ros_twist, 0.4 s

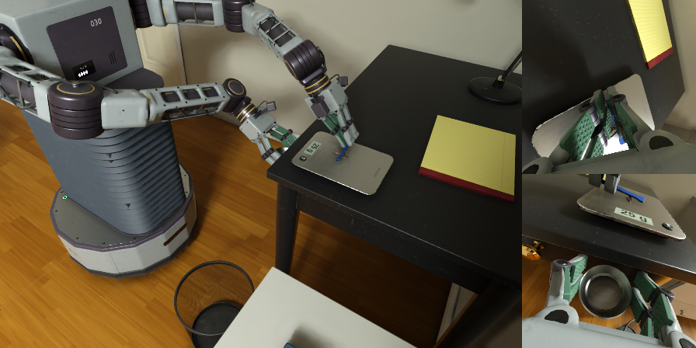R 711 130 705, 83 1 -56, 1 -100 -1, 77. L 862 185 794, 63 6 -77, 78 -6 63, 7. Camera 1074 -563 1335, -40 62 -67, 84 55 1

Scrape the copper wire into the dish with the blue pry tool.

right_twist: {linear: {x: 0.000, y: 0.000, z: 0.000}, angular: {x: 0.00, y: 0.00, z: 0.00}}
right_gripper: {position: 0.068}
left_twist: {linear: {x: -0.131, y: 0.016, z: 0.000}, angular: {x: 0.00, y: 0.00, z: 0.00}}
left_gripper: {position: 0.008}
